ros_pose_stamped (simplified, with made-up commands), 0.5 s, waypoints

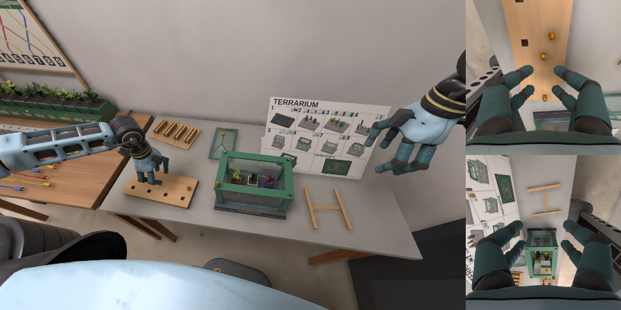R 441 -259 321, 0 0 -100, -99 -11 0, 60, tips 19 -38 131, 19 38 131, -19 38 131, -19 -38 131. L 354 362 102, 0 0 -100, 100 1 0, 29, tips 19 23 131, 19 -23 131, -19 -23 131, -19 22 131. Base. Head 15 53. Camera 124 20 635, 58 15 -80, 26 -97 0
right_pose: {position: {x: 0.4409, y: -0.2591, z: 0.3212}, orientation: {x: 0.745, y: -0.667, z: 0.000, w: 0.001}}
right_gripper: {position: 0.0595}
right_thumb: {thumb_x: 0.0186, thumb_y: -0.0381, thumb_z: 0.1310}
right_index: {index_x: 0.0186, index_y: 0.0376, index_z: 0.1313}
right_middle: {middle_x: -0.0186, middle_y: 0.0378, middle_z: 0.1310}
right_ring: {ring_x: -0.0186, ring_y: -0.0375, ring_z: 0.1308}
left_pose: {position: {x: 0.3539, y: 0.3622, z: 0.1017}, orientation: {x: -0.703, y: -0.711, z: 0.002, w: 0.000}}
left_gripper: {position: 0.0295}
left_thumb: {thumb_x: 0.0186, thumb_y: 0.0230, thumb_z: 0.1307}
left_index: {index_x: 0.0186, index_y: -0.0227, index_z: 0.1309}
left_middle: {middle_x: -0.0186, middle_y: -0.0227, middle_z: 0.1311}
left_ring: {ring_x: -0.0186, ring_y: 0.0224, ring_z: 0.1306}
base: {forward: 0.0000, left: 0.0000, turn_left: 0.000}
head: {pan: 0.259, tilt: 0.925}

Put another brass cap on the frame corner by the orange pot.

right_pose: {position: {x: 0.4412, y: -0.2596, z: 0.3210}, orientation: {x: 0.745, y: -0.667, z: -0.001, w: 0.001}}
right_gripper: {position: 0.0598}
right_thumb: {thumb_x: 0.0186, thumb_y: -0.0383, thumb_z: 0.1310}
right_index: {index_x: 0.0186, index_y: 0.0379, index_z: 0.1313}
right_middle: {middle_x: -0.0186, middle_y: 0.0381, middle_z: 0.1310}
right_ring: {ring_x: -0.0186, ring_y: -0.0379, ring_z: 0.1308}
left_pose: {position: {x: 0.3530, y: 0.3632, z: 0.0444}, orientation: {x: -0.704, y: -0.711, z: 0.001, w: -0.002}}
left_gripper: {position: 0.0298}
left_thumb: {thumb_x: 0.0186, thumb_y: 0.0233, thumb_z: 0.1307}
left_index: {index_x: 0.0186, index_y: -0.0238, index_z: 0.1306}
left_middle: {middle_x: -0.0186, middle_y: -0.0219, middle_z: 0.1310}
left_ring: {ring_x: -0.0186, ring_y: 0.0223, ring_z: 0.1306}
base: {forward: 0.0002, left: 0.0001, turn_left: 0.000}
